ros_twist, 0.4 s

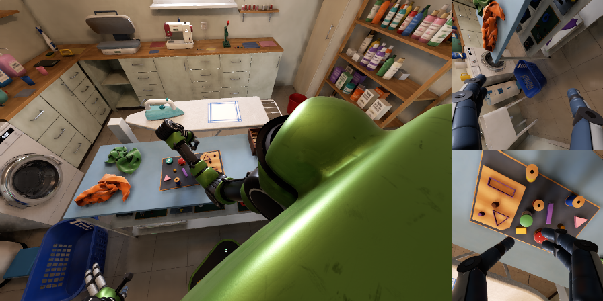R 586 -308 171, 4 -1 -100, 13 99 -1, 43, tips 0 -30 144, 12 30 146, -12 30 146. L 368 251 142, 72 8 -69, -69 -7 -72, 126, tips 0 75 145, 12 -74 147, -12 -74 147. Base. Head -48 52. Camera 82 -56 856, 41 -46 -79, -74 -67 0

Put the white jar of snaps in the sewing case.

right_twist: {linear: {x: -0.001, y: -0.005, z: -0.113}, angular: {x: 0.03, y: 0.10, z: -0.10}}
right_gripper: {position: 0.047}
right_thumb: {thumb_x: 0.000, thumb_y: -0.014, thumb_z: 0.004}
right_index: {index_x: 0.000, index_y: 0.011, index_z: 0.004}
right_middle: {middle_x: 0.000, middle_y: 0.011, middle_z: 0.004}
left_twist: {linear: {x: 0.000, y: -0.001, z: 0.000}, angular: {x: 0.00, y: 0.00, z: 0.00}}
left_gripper: {position: 0.126}
left_thumb: {thumb_x: 0.000, thumb_y: 0.000, thumb_z: 0.000}
left_index: {index_x: 0.000, index_y: 0.000, index_z: 0.000}
left_middle: {middle_x: 0.000, middle_y: 0.000, middle_z: 0.000}
cmd_vel: {linear: {x: 0.000, y: 0.000}, angular: {z: 0.000}}
head: {pan: 0.00, tilt: 0.00}
